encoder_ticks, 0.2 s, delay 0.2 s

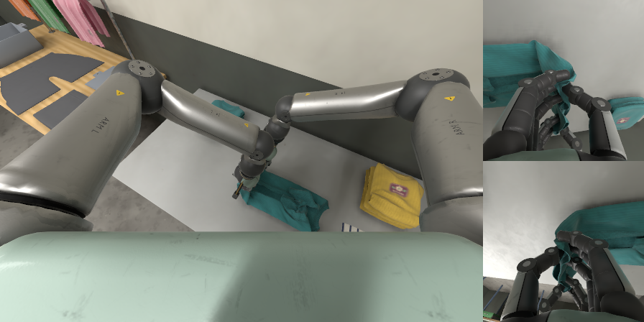R joints 86 26 -115 96 -52 -3 -81, 498 -71 915, 0 20 -98, -51 -84 -17, 0, tips 0 -4 141, 23 0 142, 0 14 147, -23 1 143. L joints 87 -1 -119 103 -71 -18 73, 406 -9 916, 18 10 -98, 51 84 18, 2, tips 0 6 142, 23 0 142, 0 -14 147, -23 -5 144. Torso joints 875. Base. Head 0 60. Camera 123 -1 1585, 49 0 -87, 0 -100 0
3021,2343,735,3138,1454,2018,1129,0,0,-4,141,23,0,142,0,14,147,-23,1,143,3032,2035,698,3218,1243,1839,2874,2,0,6,142,23,0,142,0,-14,147,-23,-5,144,875,0,0,2048,2049,2732

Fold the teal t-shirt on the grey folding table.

3022,2351,735,3148,1456,2013,1130,0,0,10,133,23,-2,141,0,-2,141,-23,-1,142,3032,2028,699,3219,1237,1839,2883,0,0,-10,133,23,2,141,0,2,141,-23,2,141,875,-23,-39,2048,2049,2731
